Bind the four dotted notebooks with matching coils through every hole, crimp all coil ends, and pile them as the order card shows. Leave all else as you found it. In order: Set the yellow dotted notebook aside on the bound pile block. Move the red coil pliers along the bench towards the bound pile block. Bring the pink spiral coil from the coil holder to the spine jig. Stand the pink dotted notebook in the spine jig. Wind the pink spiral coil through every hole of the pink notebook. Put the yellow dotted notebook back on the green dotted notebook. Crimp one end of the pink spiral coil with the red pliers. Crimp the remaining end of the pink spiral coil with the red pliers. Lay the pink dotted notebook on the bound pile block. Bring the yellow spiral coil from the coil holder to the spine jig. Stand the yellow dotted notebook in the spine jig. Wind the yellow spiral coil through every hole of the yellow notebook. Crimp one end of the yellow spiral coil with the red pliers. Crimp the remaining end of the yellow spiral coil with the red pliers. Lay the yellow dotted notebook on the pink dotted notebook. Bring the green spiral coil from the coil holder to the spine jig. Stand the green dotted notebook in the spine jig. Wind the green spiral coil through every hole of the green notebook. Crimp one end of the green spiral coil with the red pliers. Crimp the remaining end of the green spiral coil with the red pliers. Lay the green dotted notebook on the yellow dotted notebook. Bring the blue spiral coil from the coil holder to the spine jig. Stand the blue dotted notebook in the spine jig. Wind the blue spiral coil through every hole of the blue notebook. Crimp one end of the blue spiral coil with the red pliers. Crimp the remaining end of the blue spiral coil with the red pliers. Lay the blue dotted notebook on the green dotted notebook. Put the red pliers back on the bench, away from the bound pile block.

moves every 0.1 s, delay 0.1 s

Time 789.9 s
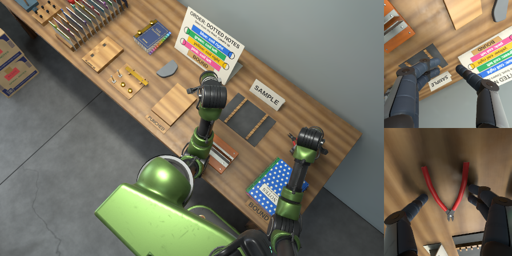C570 R617829351498600499424498435068t500456645i512542647m488542647e580801262 L517777391510596525476478594030t500524645i512477646m488477647e500805326

Rt500512500i500488500m500488500
Rt500505500i500500499m500488500
Rt500498500i500502500m500488500
Rm500488500
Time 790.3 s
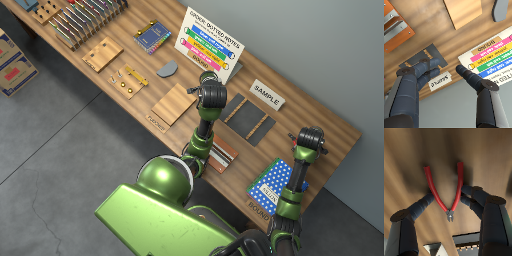C570 R617829351498600500424499435049t500465646i512534647m488529647e580801262 L517777391510596525476478594030t500524645i512477646m488477647e500805326

Rt500511498i500491499m500496499
Rt500523495i500482497m500493497
Rt500531491i500477495m500489495
Rt500520493i500484496m500487495
